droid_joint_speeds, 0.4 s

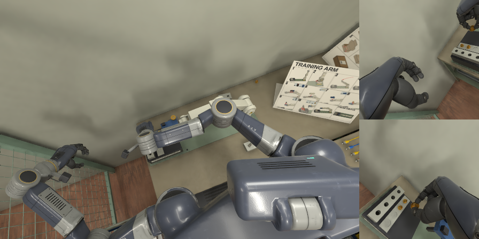R joints -36 88 -83 54 48 -86 75, 433 284 262, 1 -4 -100, 97 23 0, 3, tips 16 34 124, 16 58 125, 7 45 63, -10 43 56, -22 42 51. L joints 90 87 -60 67 103 -91 -46, 404 561 361, 0 -1 -100, -91 42 0, 34, tips 15 -22 124, 24 -71 125, 6 -71 125, -10 -40 66, -21 -39 60. Torso joints 601. Base. Camera 96 128 1065, 41 -2 -91, -33 -94 -13

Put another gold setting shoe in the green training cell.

[0.08, -0.32, -0.27, 0.06, -0.14, 0.39, 0.24, 1.00, 0.000, 0.000, 0.000, 0.000, 0.000, 0.000, 0.000, 0.000, 0.000, 0.000, 0.000, 0.000, 0.000, 0.000, 0.000, -0.01, 0.05, 0.03, -0.04, 0.03, -0.04, 0.01, 0.65, 0.000, 0.000, 0.000, 0.000, 0.000, 0.000, 0.000, 0.000, 0.000, 0.000, 0.000, 0.000, 0.000, 0.000, 0.000, -0.025, 0.000, 0.000, 0.000]
